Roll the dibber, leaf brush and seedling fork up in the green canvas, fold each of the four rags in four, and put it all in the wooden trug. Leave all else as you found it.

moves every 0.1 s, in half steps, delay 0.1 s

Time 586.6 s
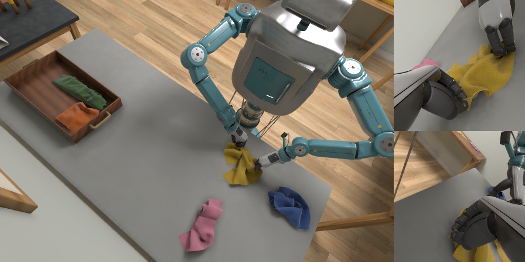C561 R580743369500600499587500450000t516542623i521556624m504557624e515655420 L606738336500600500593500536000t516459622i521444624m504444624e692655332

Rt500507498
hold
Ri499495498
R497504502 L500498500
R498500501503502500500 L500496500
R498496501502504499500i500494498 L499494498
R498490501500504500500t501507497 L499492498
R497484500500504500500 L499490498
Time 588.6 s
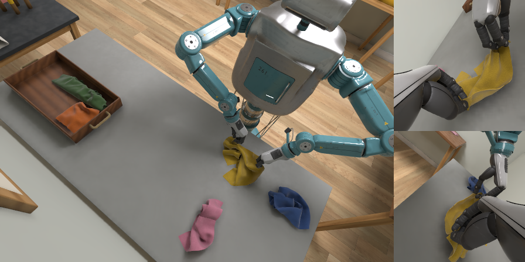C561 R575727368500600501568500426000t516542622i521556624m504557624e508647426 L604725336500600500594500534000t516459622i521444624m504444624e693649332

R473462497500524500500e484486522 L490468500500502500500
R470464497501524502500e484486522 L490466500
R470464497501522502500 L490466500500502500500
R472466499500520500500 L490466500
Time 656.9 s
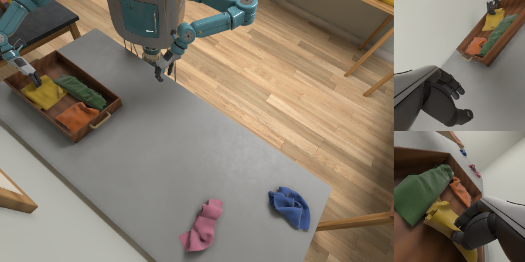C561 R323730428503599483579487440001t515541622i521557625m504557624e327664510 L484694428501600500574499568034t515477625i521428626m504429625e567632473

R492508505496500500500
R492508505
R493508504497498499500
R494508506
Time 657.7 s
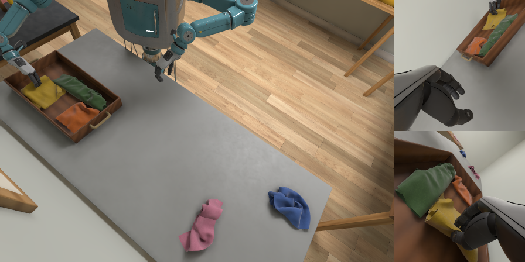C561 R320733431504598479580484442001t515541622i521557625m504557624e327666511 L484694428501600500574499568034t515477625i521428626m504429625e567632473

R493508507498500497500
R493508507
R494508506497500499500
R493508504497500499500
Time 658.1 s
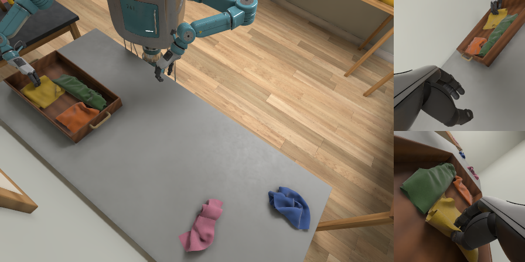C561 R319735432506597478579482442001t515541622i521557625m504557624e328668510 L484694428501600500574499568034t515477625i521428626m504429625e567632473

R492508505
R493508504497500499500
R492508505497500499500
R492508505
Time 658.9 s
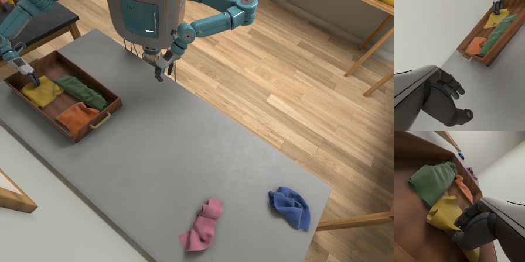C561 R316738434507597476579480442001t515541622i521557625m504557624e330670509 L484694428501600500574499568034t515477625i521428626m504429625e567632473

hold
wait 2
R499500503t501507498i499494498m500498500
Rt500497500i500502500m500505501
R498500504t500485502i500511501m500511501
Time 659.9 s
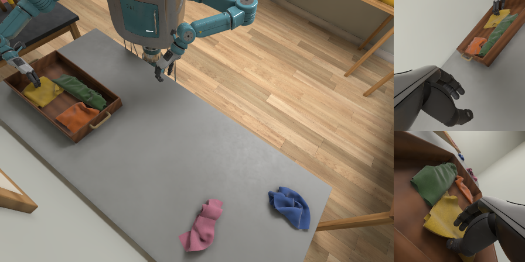C561 R315738434508597475580479443032t515524625i521571626m504570626e331670508 L484694428501600500574499568034t515477625i521428626m504429625e567632473

R496500505
R496500505
R497500502
hold
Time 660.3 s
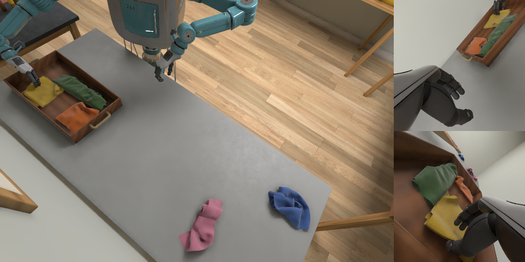C561 R314738435508597475580479443034t515523625i521571625m504571626e330670509 L484694428501600500574499568034t515477625i521428626m504429625e567632473

hold
hold
R498496501502500503500t500498500i500501500m500501500
R497490502503502505500
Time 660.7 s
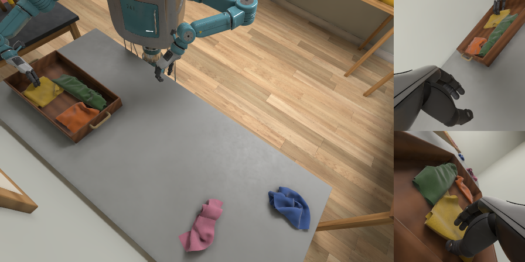C561 R314738435508597475580479443034t515523625i521571625m504571626e330670508 L484694428501600500574499568034t515477625i521428626m504429625e567632473

R498480504504502507500t500499500
R499474503504502507500
R503466501504502507500
R506462501506504506500e475468528
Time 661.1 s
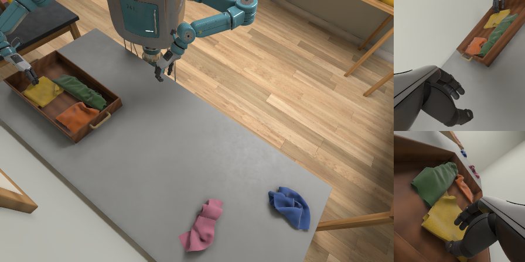C561 R314733436502598478580485441036t515521625i521572625m504572626e326667514 L484694428501600500574499568034t515477625i521428626m504429625e567632473

R510454501505506504500e475464528
R512450500504508502500
R513452499504506502500
R513458499504504502500
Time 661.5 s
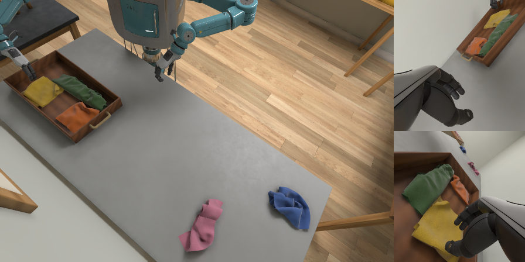C561 R315724436498598482577490437036t515521625i521572625m504572626e321660520 L484694428501600500574499568034t515477625i521428626m504429625e567632473

R509474499503502501500
hold
hold
R500500500500500500500
hold
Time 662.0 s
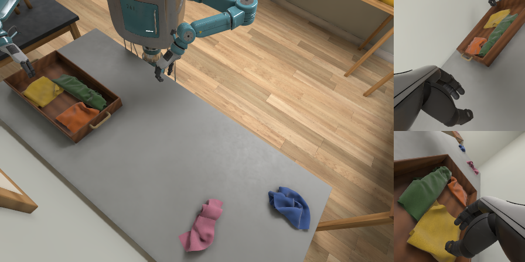C561 R317719436497599484577492436036t515521625i521572625m504572626e320657522 L484694428501600500574499568034t515477625i521428626m504429625e567632473

hold
R516478495502504499500t500501500i500499500m500499500
R532454491506506498500
R546440487508508497500
R554440487508510497500t500501500
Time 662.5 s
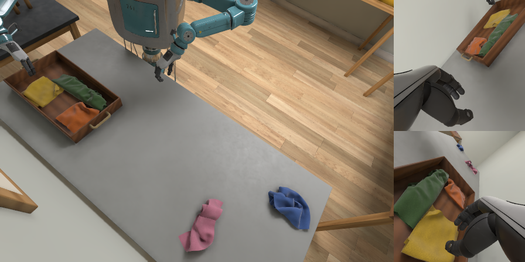C561 R321713435497599486575493434034t515522625i521571625m504571626e319655523 L484694428501600500574499568034t515477625i521428626m504429625e567632473

R563448483508512497500i500499500m500499500
R574458481507512496500e498478494
R584470479504512495500e501482490
R590476478501514494500
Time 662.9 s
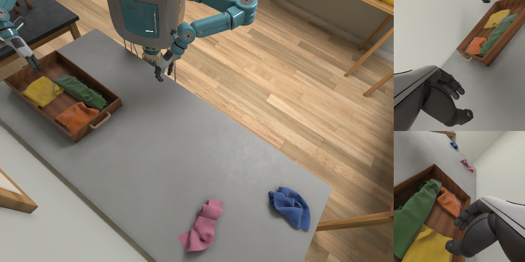C561 R335703432499600491569495428033t515523625i521571625m504570626e318650522 L484694428501600500574499568034t515477625i521428626m504429625e567632473

R598480478501514494500
R602482478501514494500
R605484475500514496500
R607486474500514496500
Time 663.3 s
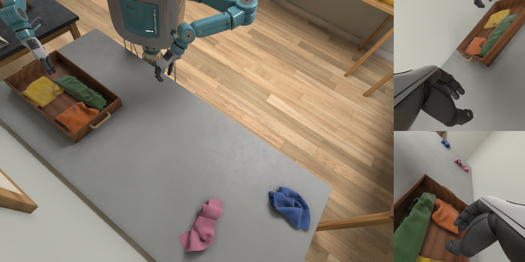C561 R356699428501600492561493421033t515523625i521570625m504570626e320649518 L484694428501600500574499568034t515477625i521428626m504429625e567632473

R607488474500514496500e522492448
R605492475501512494500
R599494477501512497500
R592496477501512497500
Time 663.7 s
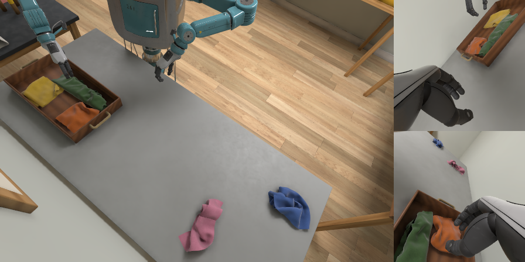C561 R378697422503600492553492416033t515523625i521570625m504570626e324648508 L484694428501600500574499568034t515477625i521428626m504429625e567633473

R582498481500510496500
R570500484501508497500
R544500491
hold
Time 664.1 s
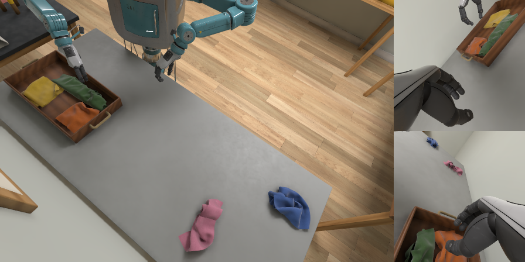C561 R394697419504600493547492412033t515523625i521570625m504570626e331649498 L484694428501600500574499568034t515477625i521428626m504429625e567633473

R500500500499500498500
hold
hold
hold
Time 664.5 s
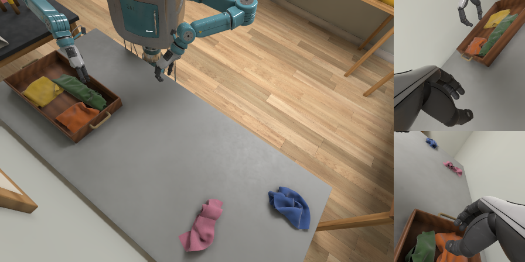C561 R395697419504600492547491412033t515523625i521570625m504570626e332649497 L484694428501600500574499568034t515477625i521428626m504429625e567633473

R497500502 B501501500
R493500504 B502503500
R493500507 B503504500
R494500509 B503505500
R490500511 B504506500
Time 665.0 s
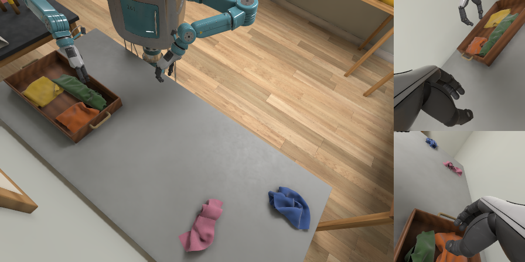C561 R394697418504600492547491412033t515523625i521570625m504570626e332649497 L485694427501600500574499568034t515477625i521428626m504429625e568633472

R485500514 B505508500
R484500515 B506509500
R485500517 B506510500
R483500518e485490521 B506510500
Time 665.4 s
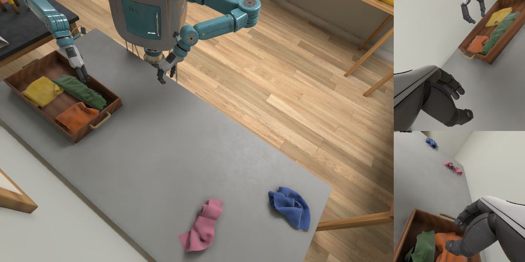C561 R395697418504600492547491412033t515523625i521570625m504570626e332649497 L488694424501600500574499568034t515477625i521428626m504429625e571633469

R480500520 B507511500
R478498521 B508512500
R479502523 B508513500
R479500523 B508513500
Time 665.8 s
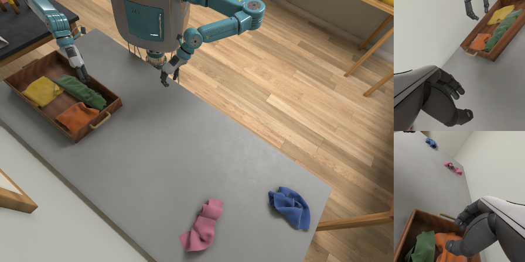C561 R395697419504600492547491412033t515523625i521570625m504570626e333648498 L492694420501600500574499568034t515477625i521428626m504429625e575632465

R476500525 B509513500
R476500525 B509514500
R475502523 B509514499
R477500524 B509514499
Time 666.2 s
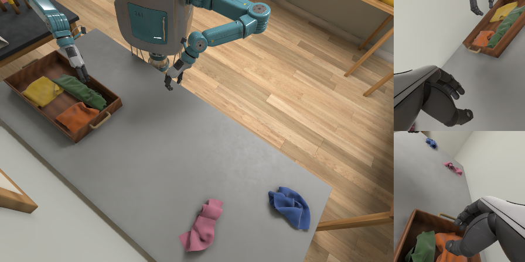C561 R395697419504600492547491412033t515523625i521570625m504570626e335648499 L497694415501600500574499568034t515477625i521428626m504429625e580632461

R476500525 B509514500
R476500525 B508514500
R477500524 B508513500
R479500523 B508512500
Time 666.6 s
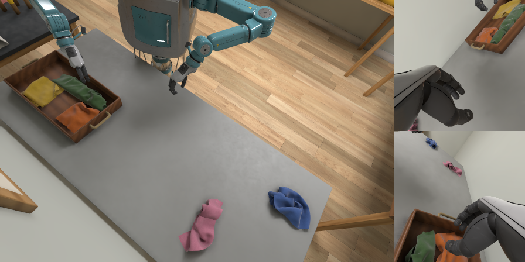C561 R395697419504600492547491412033t515523625i521570625m504570626e337647501 L502694410501600500574499568034t515477625i521428626m504429625e585632455

R478500521 B508512500
R480500520 B507511500
R483500518 B506510500
R482500516 B506509500
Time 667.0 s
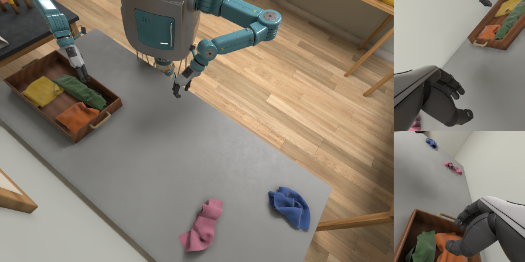C561 R395697419504600492547491412033t515523625i521570625m504570626e340646503 L506694406501600500574499568034t515477625i521428626m504429625e589632451

R484500515 B506509500
R487500513 B505508500
R490500511 B504506500
R492500510 B503505500
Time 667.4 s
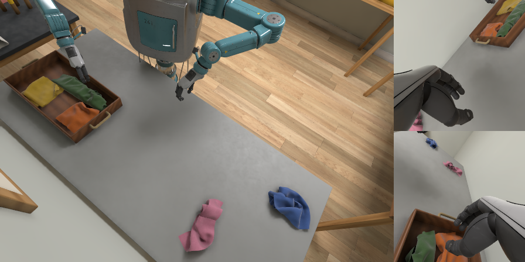C561 R395697419504600492547491412033t515523625i521570625m504570626e342646504 L510694402501600500574499568034t515477625i521428626m504429625e593632448

R493500507 B502504500
R495500503
hold
hold
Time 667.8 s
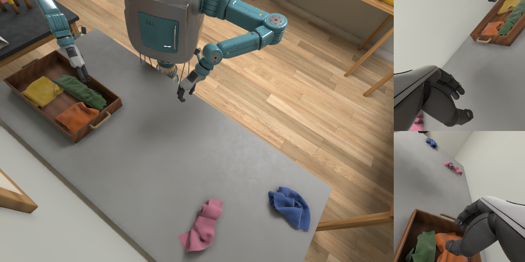C561 R395697419504600492547491412033t515523625i521570625m504570626e343646505 L511694401501600500574499568034t515477625i521428626m504429625e594632446

hold
hold
R497504492500508500500
R495508484500516500500
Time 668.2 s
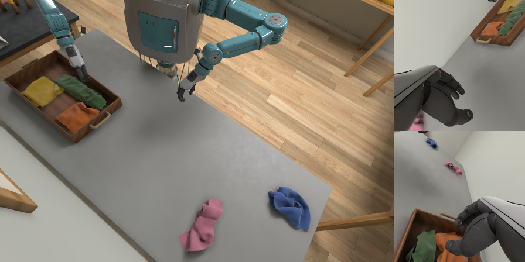C561 R395697419504600492547491412033t515523625i521570625m504570626e343646505 L511694401501600500574499568034t515477625i521428626m504429625e594632447

R491514479501522502500
R492516477503526501500
R491518475502530499500
R491520475500532500500
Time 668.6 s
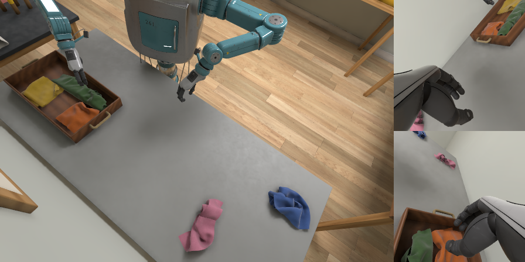C561 R393699415503600493534492406033t515523625i521570625m504570626e344647502 L511694401501600500574499568034t515477625i521428626m504429625e594632446

R490524473501534502500
R490528473501536502500
R489532472501536502500
R488534474501538502500
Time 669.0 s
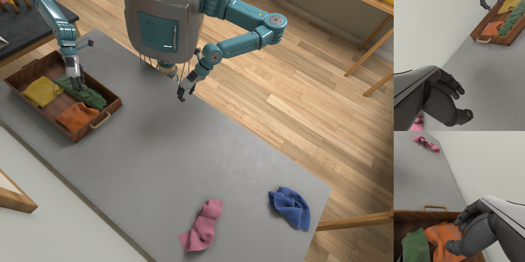C561 R391704410501600493510493401033t515523625i521570625m504570626e345650496 L511694401501600500574499568034t515477625i521428626m504429625e594632446

R489534476503538501500
R490536478502538499500
R490538478503538501500e518518465
R491540479503536501500
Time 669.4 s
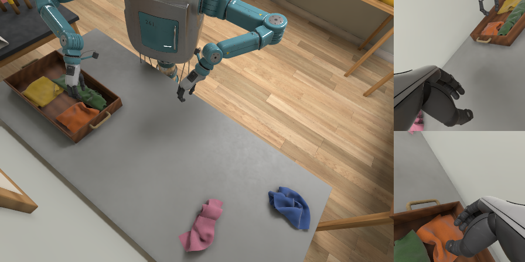C561 R389711405500600495483495402033t515523625i521570625m504570626e349655489 L511694401501600500574499568034t515477625i521428626m504429625e594632446

R491540479504534500500
R492542484503532498500
R493540485502530499500
R492538488502526499500
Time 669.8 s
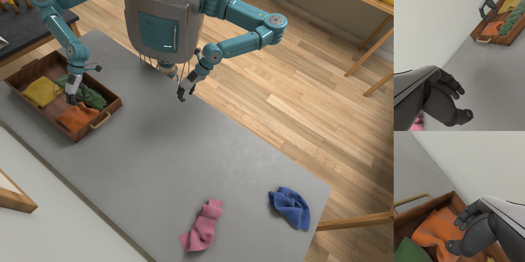C561 R387720401500600498459498409033t515523625i521570625m504570626e353659482 L511694401501600500574499568034t515477625i521428626m504429625e594632446

R494536490503524501500
R495530492503520501500
R500518496502512499500
hold
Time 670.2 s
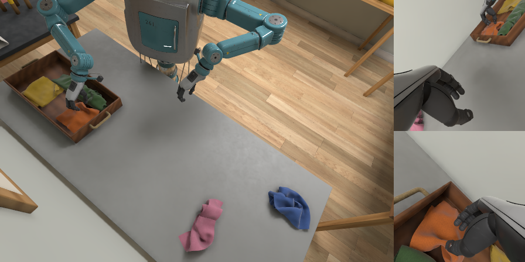C561 R386727398500600500443500418033t515523625i521570625m504570626e357664478 L511694401501600500574499568034t515477625i521428626m504429625e594632446

hold
hold
R500504500
R500510500
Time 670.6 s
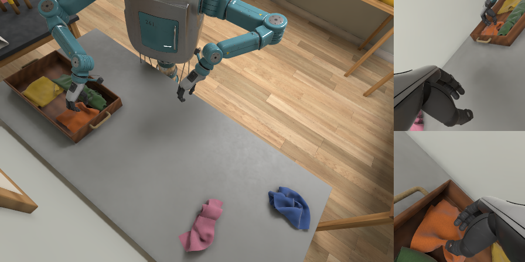C561 R386728398500600500442500419033t515523625i521570625m504570626e358664477 L511694401501600500574499568034t515477625i521428626m504429625e594632446

R499512503
R499512503
R501512502
R501512502
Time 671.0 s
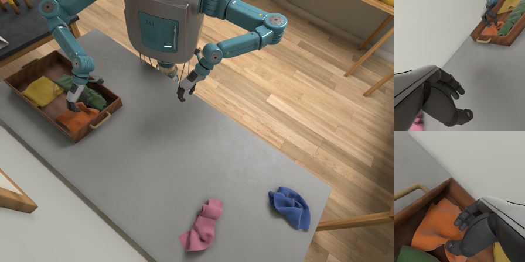C561 R385731399500600500442500419033t515523625i521570625m504570626e358665477 L511694401501600500574499568034t515477625i521428626m504429625e594632446

R501512502
R501512502
R501512502498500501500
R500512500
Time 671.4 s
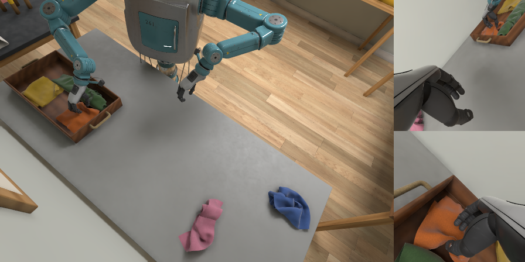C561 R386733399500600500442500419033t515523625i521570625m504570626e359667477 L511694401501600500574499568034t515477625i521428626m504429625e594632446

R500512500
R500512500e502498496
R500512500
R500512500
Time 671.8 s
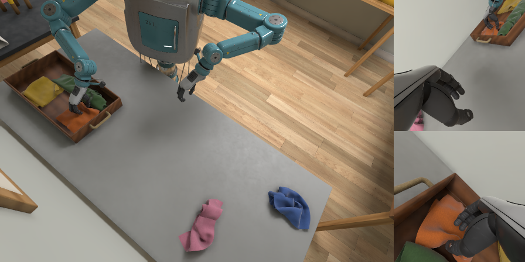C561 R386736399500600499442499419033t515523625i521570625m504570626e359667477 L511694401501600500574499568034t515477625i521428626m504429625e594632446

R500512500
R500512500
R500512500
R500512500
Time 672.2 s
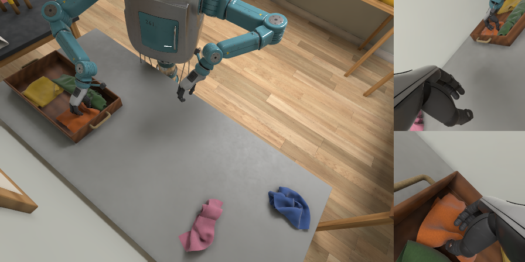C561 R386738399500600499442499419032t515523625i521570625m504570625e360668477 L511694401501600500574499568034t515477625i521428626m504429625e594632446

R500512500
hold
hold
Rm499501500
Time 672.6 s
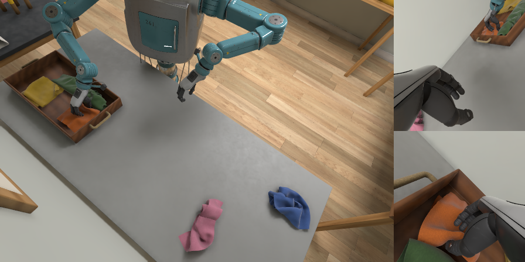C561 R386740399500600499442499419033t515523625i521570625m504570625e360669477 L511694401501600500574499568034t515477625i521428626m504429625e594632446

hold
Rt500501500i500499500m500499500
Rt500505500i500495500m500495500
hold
R501500502t500505500i500495500m500495500
R501500502503500501500t500505500i500495500m500495500
R501500502t500505500i500495500m500495500
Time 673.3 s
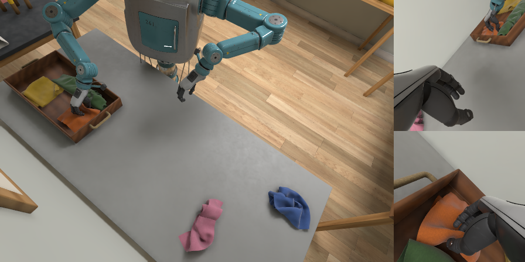C561 R386740399500600499442499419023t515527625i521566625m504565625e360669477 L511694401501600500574499568034t515477625i521428626m504429625e594632446

R501500502t500505500i500495500m500495500
Rt500505500i500494500m500495500
Rt500505500i500494500m500495500
Rt499505500i500494500m500494500
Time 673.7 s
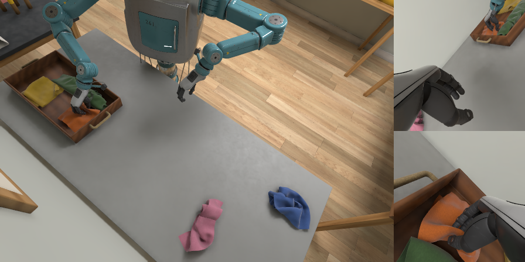C561 R386740399499600501442500419012t516533625i521560626m504560626e360669477 L511694401501600500574499568034t515477625i521428626m504429625e594632446

Rt499505500i500494500m500494500
Rt500506500i500494500m500494500
Rt500507499i500493499m500493499
Rt500509499i500493498m500493499
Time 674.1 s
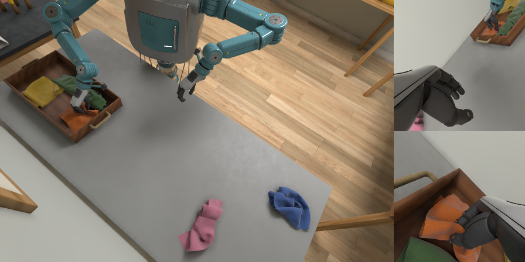C561 R386740399499600501442500419003t515536625i521554626m504554626e360669477 L511694401501600500574499568034t515477625i521428626m504429625e594632446

Rt500509498m501496498
Rt501515495i499490496m501495497
Rt502521492i498486494m501493496
Rt502522492i498485494
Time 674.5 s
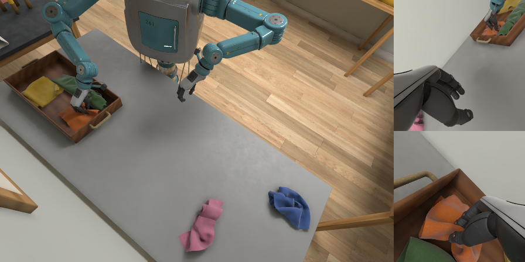C561 R386740399499600501442500419000t515537626i522552626m504551626e360669477 L511694401501600500574499568034t515477625i521428626m504429625e594632446

hold
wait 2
R500496500
R500492500499500498500
R499484498
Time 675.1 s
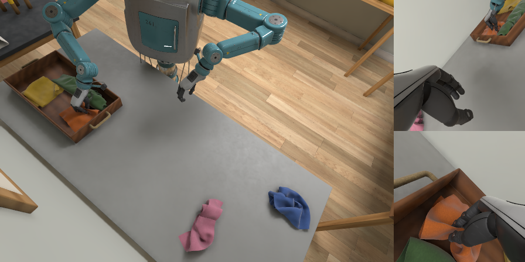C561 R386739399499600501442500419000t517538626i524551626m504549625e360669477 L511694401501600500574499568034t515477625i521428626m504429625e594632446

R498478497
R498472494
R497470492
R496466493
